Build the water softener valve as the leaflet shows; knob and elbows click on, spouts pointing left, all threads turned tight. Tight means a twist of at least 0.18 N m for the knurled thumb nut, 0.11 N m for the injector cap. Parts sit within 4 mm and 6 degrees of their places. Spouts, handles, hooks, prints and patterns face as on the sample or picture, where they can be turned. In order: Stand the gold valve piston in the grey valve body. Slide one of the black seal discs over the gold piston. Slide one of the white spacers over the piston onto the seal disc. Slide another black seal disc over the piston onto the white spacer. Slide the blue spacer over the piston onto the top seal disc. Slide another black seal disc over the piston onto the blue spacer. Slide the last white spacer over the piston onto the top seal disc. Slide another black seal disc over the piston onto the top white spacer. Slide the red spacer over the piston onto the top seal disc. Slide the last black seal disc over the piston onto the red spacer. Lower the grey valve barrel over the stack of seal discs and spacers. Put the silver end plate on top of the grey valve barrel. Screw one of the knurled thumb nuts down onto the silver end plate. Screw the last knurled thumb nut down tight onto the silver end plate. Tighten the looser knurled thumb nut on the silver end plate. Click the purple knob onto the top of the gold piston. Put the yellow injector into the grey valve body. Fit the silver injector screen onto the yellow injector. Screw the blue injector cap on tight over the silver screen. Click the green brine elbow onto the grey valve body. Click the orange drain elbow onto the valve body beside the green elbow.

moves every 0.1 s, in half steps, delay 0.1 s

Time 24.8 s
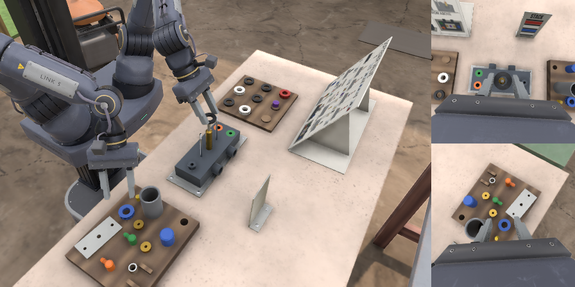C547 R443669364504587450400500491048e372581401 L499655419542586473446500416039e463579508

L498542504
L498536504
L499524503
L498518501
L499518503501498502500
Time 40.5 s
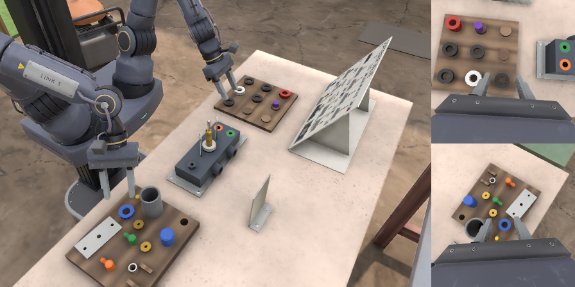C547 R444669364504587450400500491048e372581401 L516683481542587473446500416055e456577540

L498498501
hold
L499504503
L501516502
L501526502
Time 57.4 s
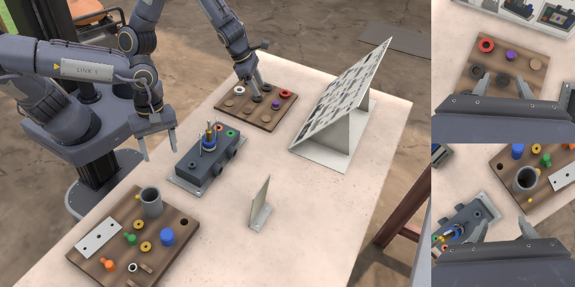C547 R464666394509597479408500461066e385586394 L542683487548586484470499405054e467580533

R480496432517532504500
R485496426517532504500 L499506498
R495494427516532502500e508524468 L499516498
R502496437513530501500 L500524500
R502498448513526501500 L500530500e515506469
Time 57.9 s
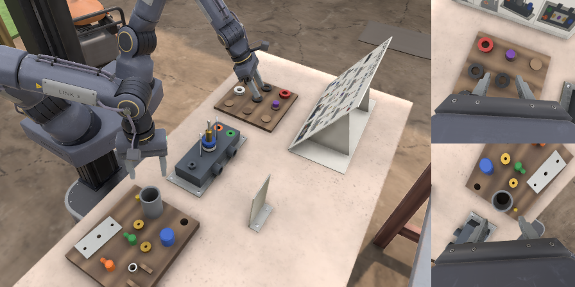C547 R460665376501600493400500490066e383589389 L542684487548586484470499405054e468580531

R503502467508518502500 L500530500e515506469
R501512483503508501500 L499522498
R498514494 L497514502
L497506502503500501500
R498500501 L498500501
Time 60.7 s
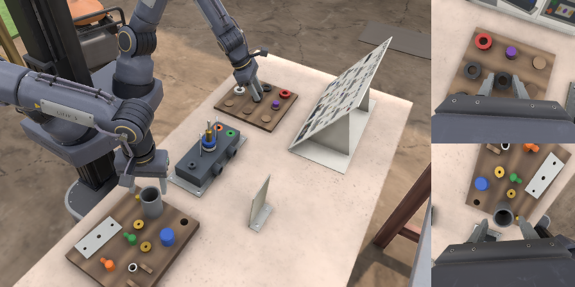C547 R461667368500600500400500504066e386593384 L542686486548586485470500405039e468580529

L461446440500508500500
L449452421500508500500
L443454413500508500500
L443456413500510500500
L441456412501510502500
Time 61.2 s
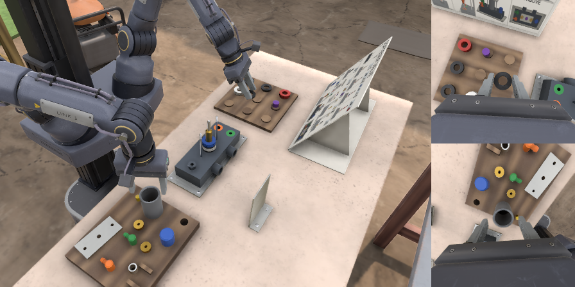C547 R461668368500600500400500504066e386593384 L531674469547586482464500407039e463578529

L442456414500510500500
L442454411500510500500
L442454411498510501500
L442456414498510501500
L442454414500510500500
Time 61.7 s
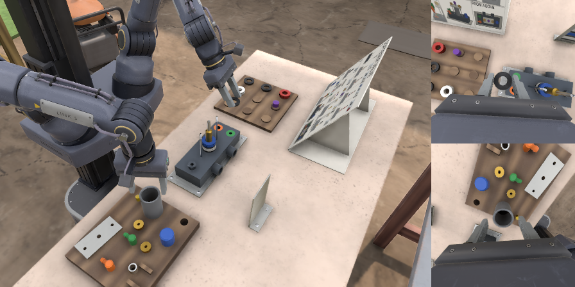C547 R461668368500600500400500504066e386593384 L514661443544587478455500411039e461577521

L445456414500510500500
L449460421500510500500
L455472431499508498500
L464486447497506499500
L478506469498504501500
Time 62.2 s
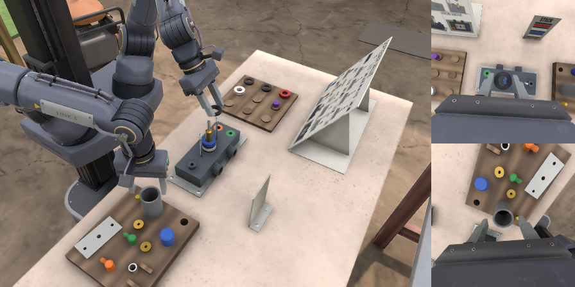C547 R461668368500600500400500504066e386593384 L502651423543587475448501414039e460578511

L492520491
L498514501
L499504503
hold
hold
hold
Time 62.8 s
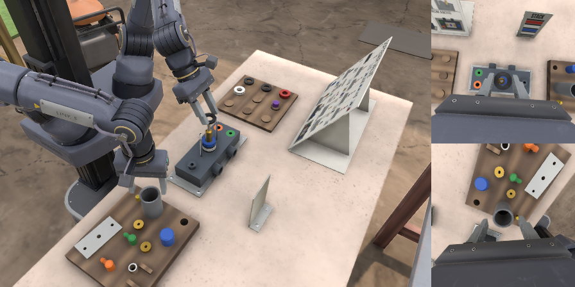C547 R461668368500600500400500504066e386593384 L499654418542587473447500415039e461578507

hold
L500500504
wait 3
L498510504
L498524504
L499534503
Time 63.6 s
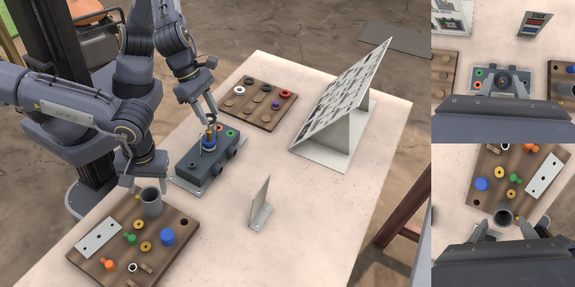C547 R461668368500600500400500504066e386593384 L499656419542587474447500415039e461579507

L499540503
L497532502499502498500
L497522502
L499518503500500500500
L499518503e497502488
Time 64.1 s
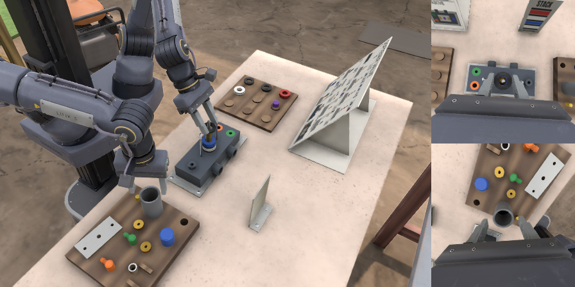C547 R461668368500600500400500504066e386593384 L499664419542586473446500416039e461579505

L499524503
L498532501
L501544502
L499544503
L498538504
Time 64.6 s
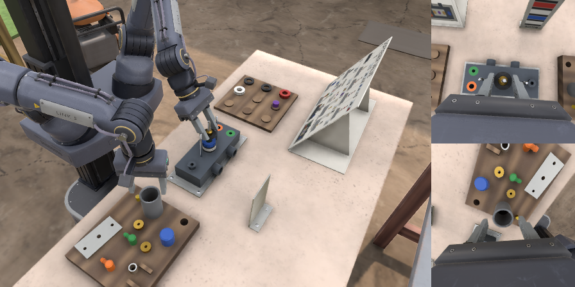C547 R461668368500600500400500504066e386593384 L499671419543586473446500416039e461580501

L498528504
L499518503
hold
hold
L499504503
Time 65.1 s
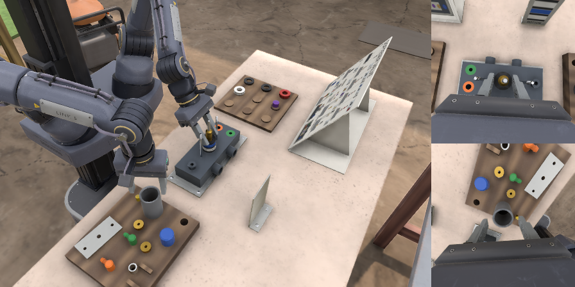C547 R460667368500600500400500504066e386593384 L499675419543586473446500416039e461581499

L499500503501500502510
L499498503501500502506
hold
hold
hold
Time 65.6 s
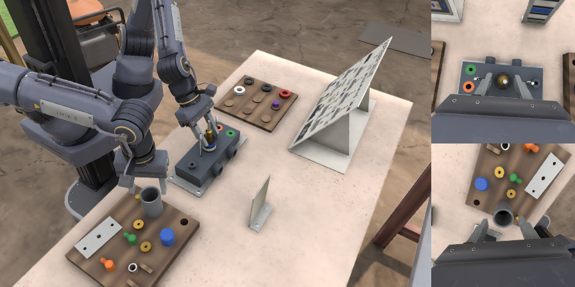C547 R461668368500600500400500504066e386593384 L499675419542587473446500416046e462581499

hold
L498496504
L489486509
L478472517
L469460530
L472458545
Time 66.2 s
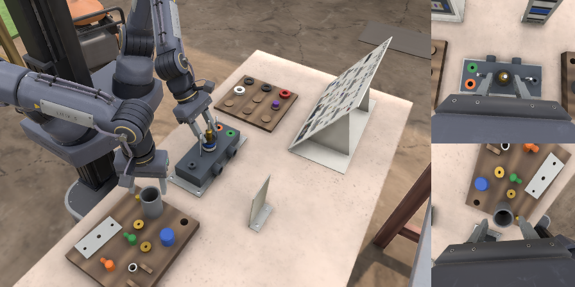C547 R461668368500600500400500504066e386593384 L497672421542587473446500416045e461580502

L495476565500496500500
L523498583500490500510
L542512594500488500500
L546518601500490500500
L548520603500490500500
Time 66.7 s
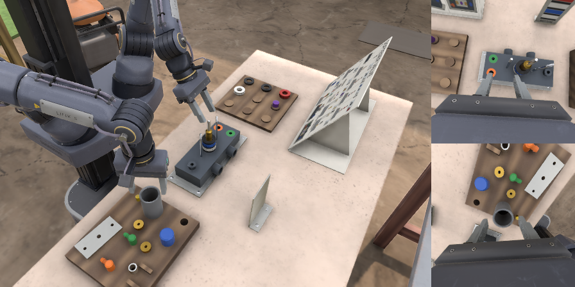C547 R461668368500600500400500504066e386593384 L498668439544587475451500413045e458576518

L546518601500490500500
L547518598500490500500
L548518600500490500500
L546518601500490500500
L545518599502490499500
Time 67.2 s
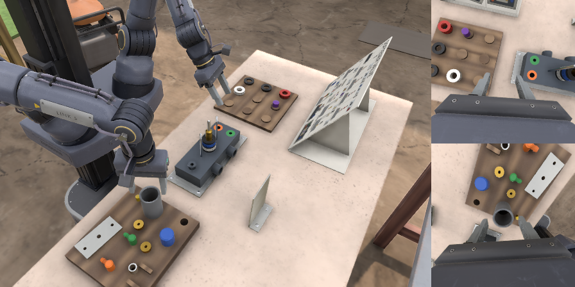C547 R461668368500600500400500504066e386593384 L511674466546587479459499409055e456576534

L547518598502488499500
L546518597500488500500
L537516583500492500500
L531514570500492500500
L518516543
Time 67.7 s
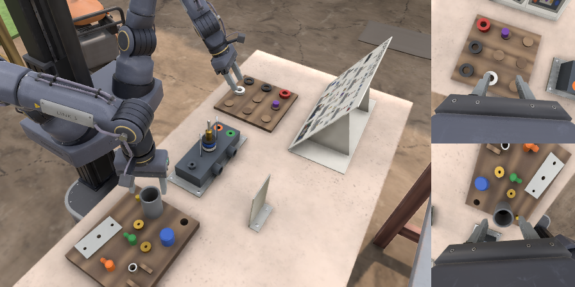C547 R461667368500600500400500504066e386593384 L524679493547587484468500405055e453576542

L508518519
L502512506
L499504503
hold
hold
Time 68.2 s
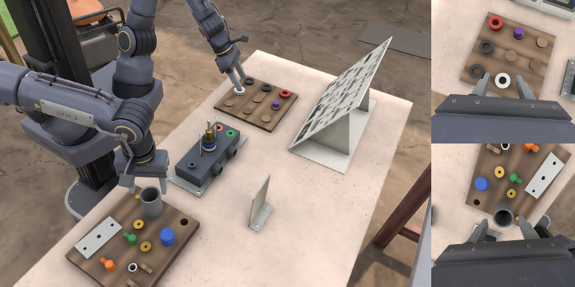C547 R461668368500600500400500504066e386593384 L526682497547587485470500405055e455577541

hold
hold
L499498498
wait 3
L500510500
L500524500
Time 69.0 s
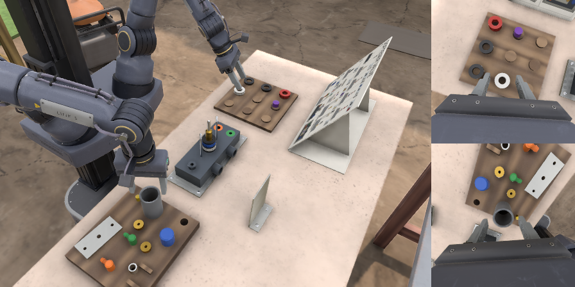C547 R461667368500600500400500504066e386593384 L526682497548587485470500405055e455577541

L498532501
L497532502
L498526501
L498518501e512500471
L498510501e506500480
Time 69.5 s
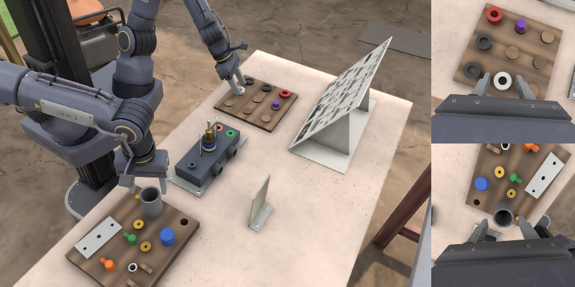C547 R461667368500600500400500504066e386593384 L526690497547587485470500405055e460577535

hold
hold
L499498503500500500473
hold
hold
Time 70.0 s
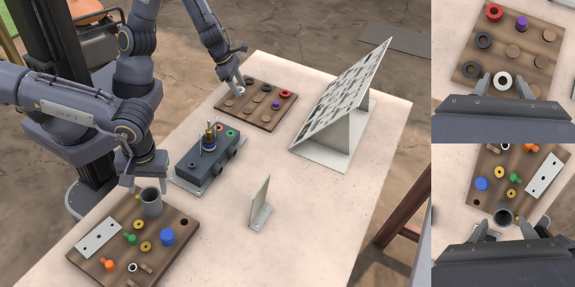C547 R461667368500600500400500504066e386593384 L526691497547587485470500405055e461577533

hold
hold
hold
hold
hold
L498482497
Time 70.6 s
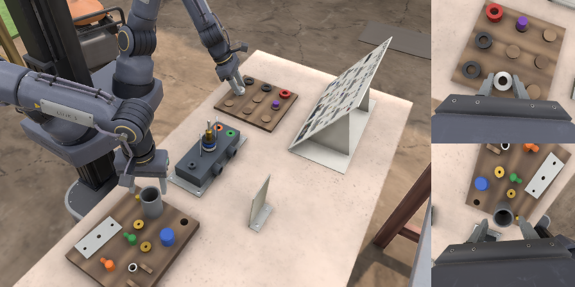C547 R461667368500600500400500504066e386593384 L526691497547587485470500405039e461577533

L494464487
L483456459500504500500
L472454428500508500500
L467452409500508500500
L466454407500508500500
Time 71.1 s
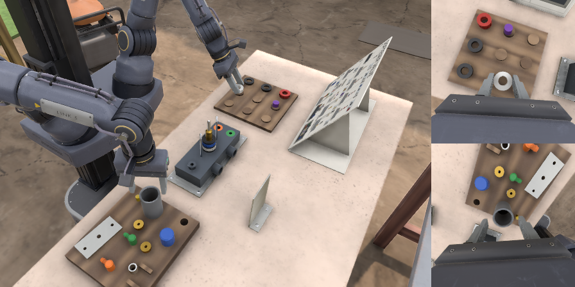C547 R461667368500600500400500504066e386593384 L522681485547587483466500406039e456576537

L466454407500510500500
L465452406500510500500
L465452406500510500500
L465452406500510500500
L466452407499510498500
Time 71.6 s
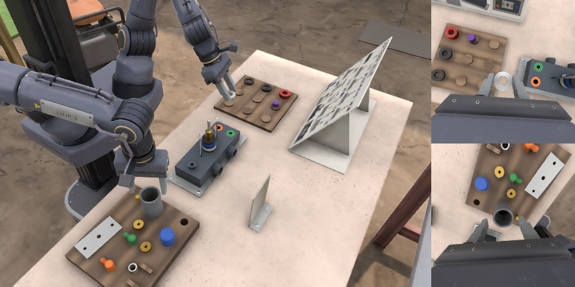C547 R461668368500600500400500504066e386593384 L514670462546587480459501409039e457576531

L466452407497510499500
L465452406498510501500
L465452409500508500500
L466454410500508500500
L469456415499508498500
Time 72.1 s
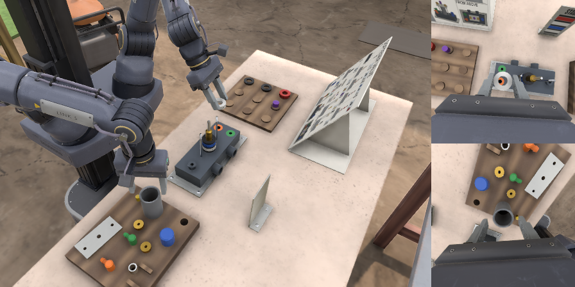C547 R461668368500600500400500504066e386593384 L505657437544587476451500413039e458576520

L474468426499508498500e497506447
L479486445500506500500
L487504468498504501500
L496518491
L501514502
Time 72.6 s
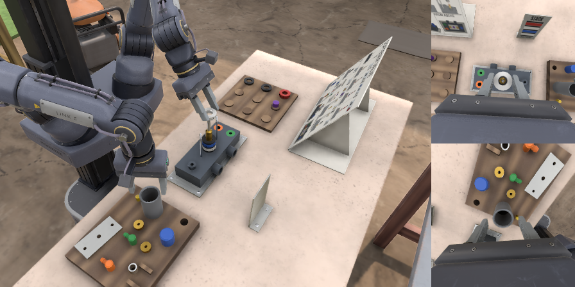C547 R461668368500600500400500504066e386593384 L499652419542587473446500416039e459578508

L499506503
hold
hold
L499498503
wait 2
L500498504
hold
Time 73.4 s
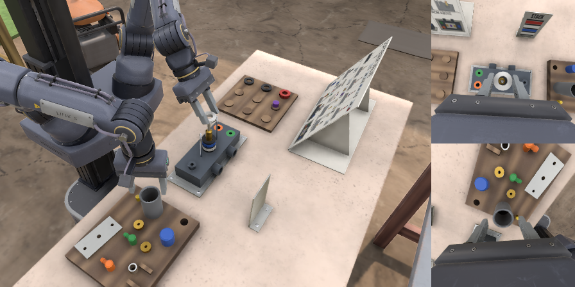C547 R461668368500600500400500504066e386593384 L499654419542587473446500416039e459578507

hold
hold
L497510502
L497524502
L498536504
L499540503
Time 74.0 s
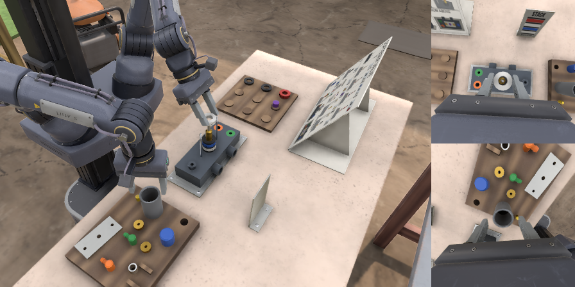C547 R461668368500600500400500504066e386593384 L499657419542587473446500416039e459578506

L498534501
L497524502
L498518504
L499516503
L499518503
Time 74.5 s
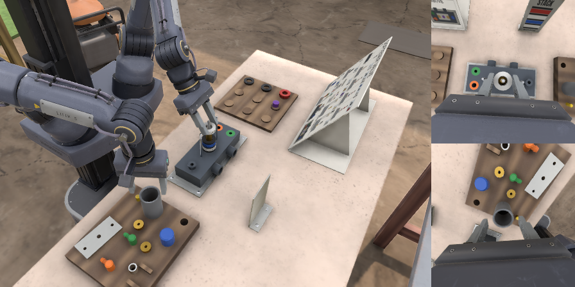C547 R461668368500600500400500504066e386593384 L499665419542587473446500416039e460579504

L499522503
L499522503
L498522501
L498522501
L499520503
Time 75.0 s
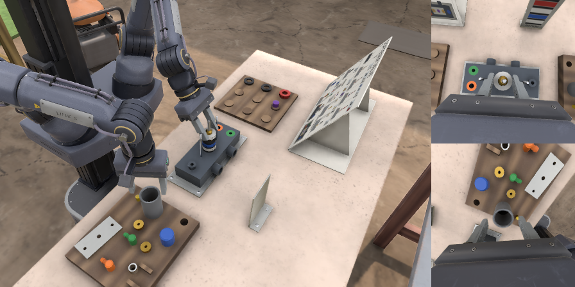C547 R461668368500600500400500504066e386593384 L499671419542587473446500416039e460580501

L499512503
L499504503
hold
hold
L499502503500500500510
L499502503500500500506
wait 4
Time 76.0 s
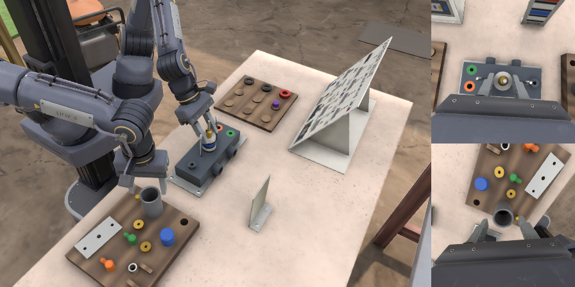C547 R461668368500600500400500504066e386593384 L499673419542587473446500416039e460580500

hold
hold
L493490504
L483478511
L475464524
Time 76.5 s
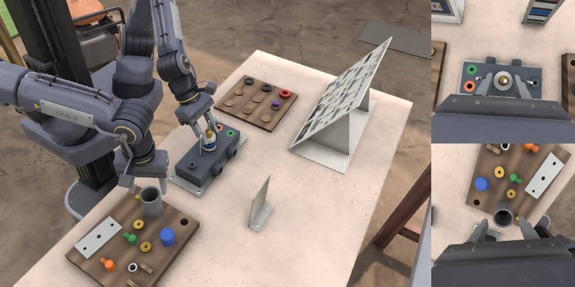C547 R461668368500600500400500504066e386593384 L498673419542587473446500416045e460580500

L469456537
L482462552500498500500
L512484571500494500500
L539504586500492500510
L549514594500492500500
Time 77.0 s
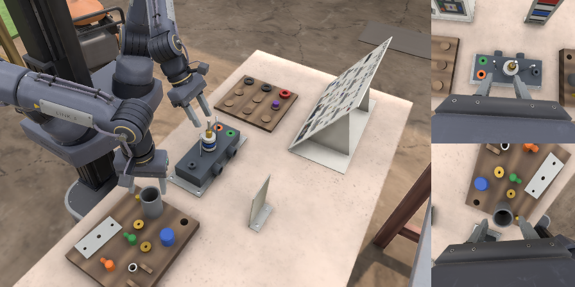C547 R460668368500600500400500504066e386593384 L496666433543586474449500414045e457576517

L552516595500492500500
L553516597502492499500
L552516595502492499500
L554516594500492500500
L555516596500492500500
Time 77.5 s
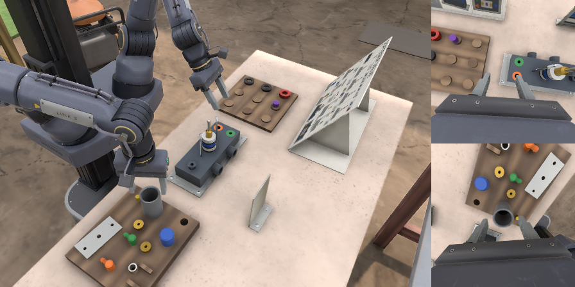C547 R461668368500600500400500504066e386593384 L509670456545586477454500411055e457575529

L552518595500492500500
L552516595500492500500
L552516595500492500500
L557516592500492500500
L563516586500490500500
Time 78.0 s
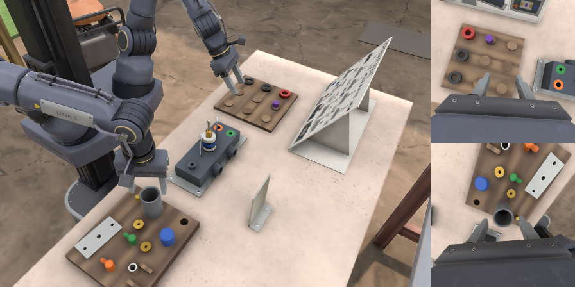C547 R461667368500600500400500504066e386593384 L524675481546587480461500408055e455576539

L573514576502490499500
L585514562502492499500
L585512547500494500500
L575510535500494500500
L553512523
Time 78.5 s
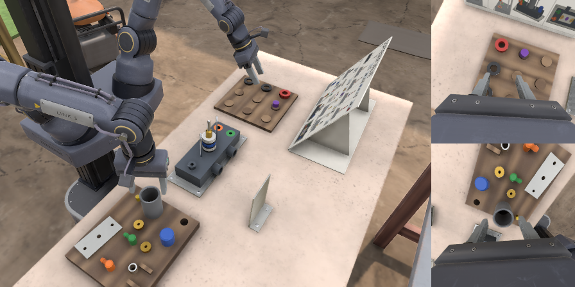C547 R461668368500600500400500504066e386593384 L546679501547587484468500405055e465580538

L528516513
L509514506
L501506502
hold
hold
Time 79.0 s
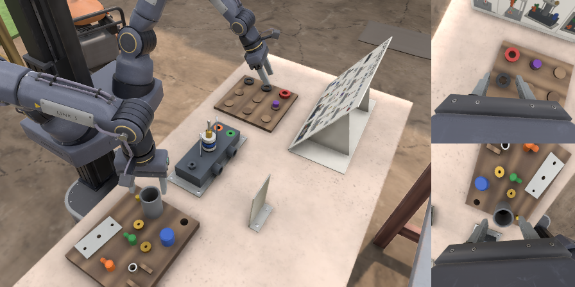C547 R461667368500600500400500504066e386593384 L552682503547587485469500405055e469582537

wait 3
L497500499
hold
L497498499
hold
hold
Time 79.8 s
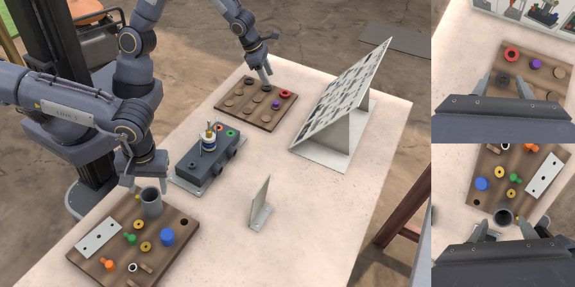C547 R461667368500600500400500504066e386593384 L552682503547587485469500405055e469582537

L500510500
L500522500
L500530500e522512498
L500532500499498498500e524514501
L498528501e521512499
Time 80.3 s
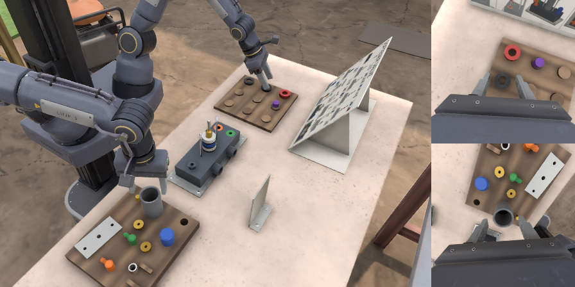C547 R461668368500600500400500504066e386593384 L552688502547587485470500405055e472583536

L498520501e515508497
L498510501
hold
hold
L498498501500500500473
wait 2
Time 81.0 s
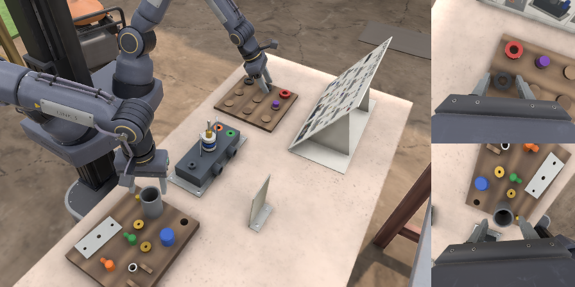C547 R461667368500600500400500504066e386593384 L552691502548586485470500405055e475585536

hold
hold
hold
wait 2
L495482496
L489464486500502500500
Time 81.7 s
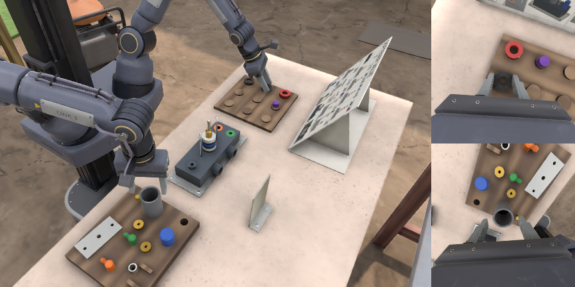C547 R461667368500600500400500504066e386593384 L552691502548586485470500405039e475585536

L471456459500504500500
L455458431500506500500
L444458414500508500500
L440458410500508500500
L441458412500508500500
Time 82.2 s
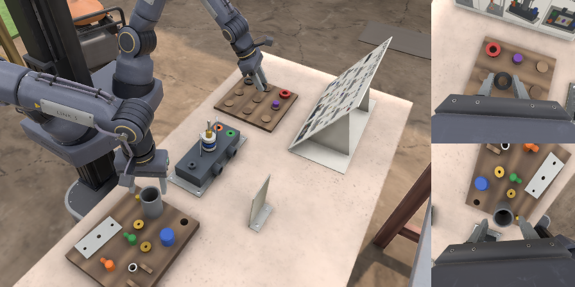C547 R461668368500600500400500504066e386593384 L544681489547586483466500406039e467580535

L443458413500508500500
L442458411500508500500
L442458411500508500500
L440458410500510500500
L441458412498510501500
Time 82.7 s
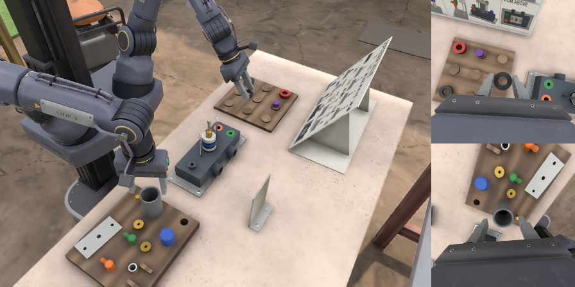C547 R461668368500600500400500504066e386593384 L528670465546586480459500409039e462578530

L443458413498508501500
L442458411500508500500
L443458413500508500500
L441458412500508500500
L443458416500508500500
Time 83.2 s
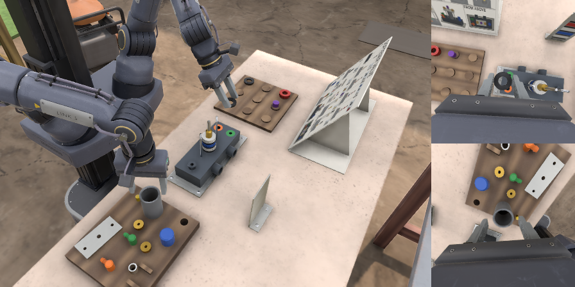C547 R461668368500600500400500504066e386593384 L513659441544587476452500412039e462577522

L445462419500508500500
L455474431498506501500
L464486445498506501500e493504457
L478506469
L491520489
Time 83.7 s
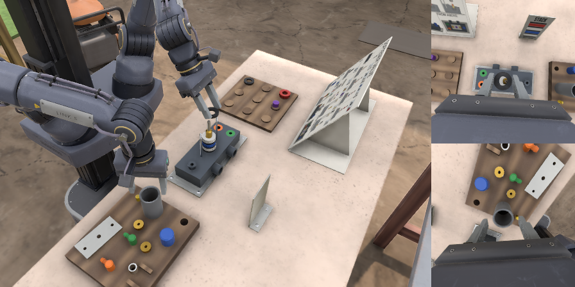C547 R461668368500600500400500504066e386593384 L500651420542587474447500415039e461578510

L498516501
hold
hold
hold
hold
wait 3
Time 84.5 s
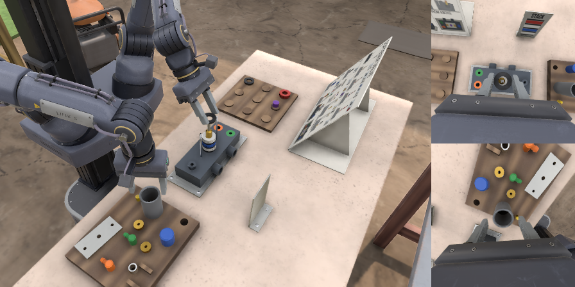C547 R461668368500600500400500504066e386592384 L499654419542587473446500416039e461578508

L500500504
hold
L499498503
hold
L498504501
L498518501
L499530503
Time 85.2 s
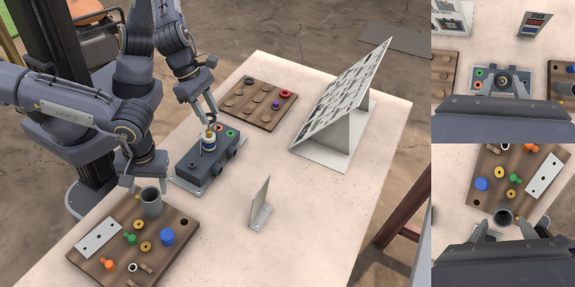C547 R461668368500600500400500504066e386592384 L499655419542587473446500416039e461578507

L499538503
L499538503
L498528501
L498520501
L499516503
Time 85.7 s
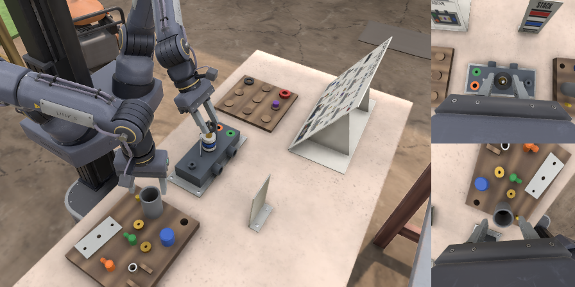C547 R461668368500600500400500504066e386592384 L499663419542587473446500416039e462579505

L499518503
L499522503
L498530504
L499538503500500500500
L499528503
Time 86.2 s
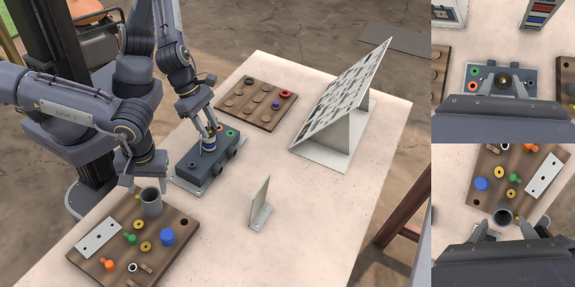C547 R460668368500600500400500504066e386593384 L499668419542586473446500416039e462580503

hold
hold
hold
L499504503
L499500503501500502510
L499498503501500502506
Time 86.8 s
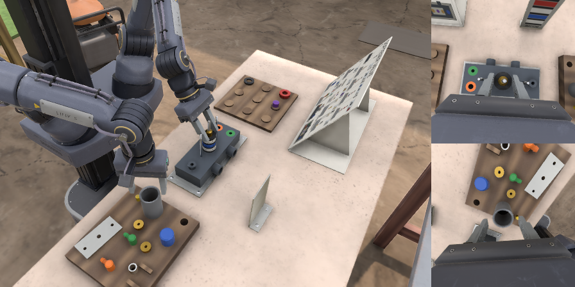C547 R461668368500600500400500504066e386593384 L499671419543586473446500416039e462581502

hold
hold
L498496504
L488484508
L478470517
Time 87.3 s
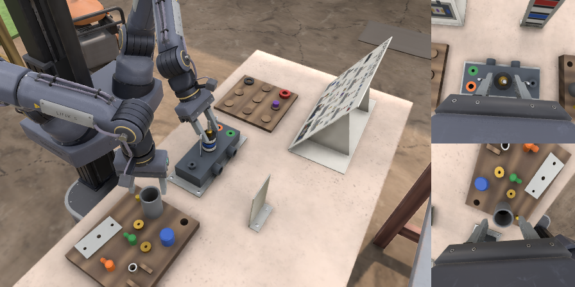C547 R461668368500600500400500504066e386593384 L499671419542587473446500416045e462581502

L467460531
L468458547500500500510
L487474573500496500500
L510496593500492500500
L538512599500492500500
